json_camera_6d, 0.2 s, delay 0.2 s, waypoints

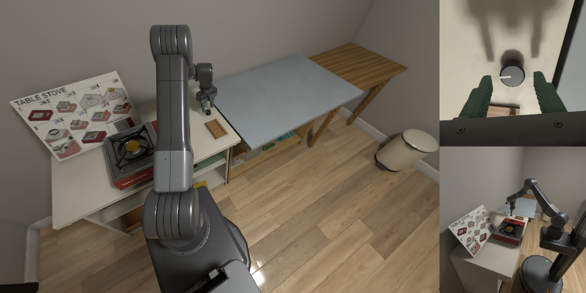R -69 -223 1008, -1 58 81, 74 -54 39, 50. Base. Camera 732, 0 -59 -81
{"arm": {"position": [-0.069, -0.223, 1.008], "rotation": [-0.672, -0.605, 0.428, 0.741, -0.544, 0.394], "gripper": 0.050}, "base": [0.000, 0.000, 0.000]}

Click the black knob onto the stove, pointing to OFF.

{"arm": {"position": [-0.070, -0.214, 1.021], "rotation": [-0.672, -0.605, 0.428, 0.741, -0.544, 0.394], "gripper": 0.050}, "base": [0.000, 0.000, 0.000]}
